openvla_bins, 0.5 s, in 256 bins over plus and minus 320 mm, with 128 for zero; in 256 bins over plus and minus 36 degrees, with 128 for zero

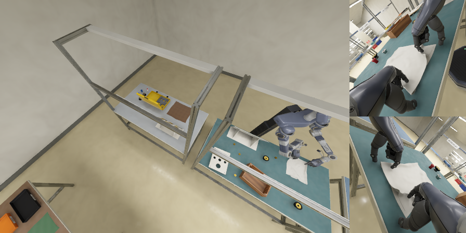R 1589 531 1576, 3 57 82, 0 82 -57, 37, tips 15 12 124, 14 83 125, 6 43 74, -10 40 66, -21 39 60. L 1731 610 1523, -4 54 84, 92 -30 23, 32, tips 15 -14 125, 15 -79 126, 6 -43 74, -10 -41 66, -21 -39 60. Base. Camera 2501, -3 -52 -86

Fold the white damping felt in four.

128 129 127 127 128 126 55 128 130 128 128 126 128 128 128 128 128 128 128 128 128 128 127 129 128 128 126 127 43 128 126 128 128 130 128 128 128 128 128 128 128 128 128 128 128 128 128
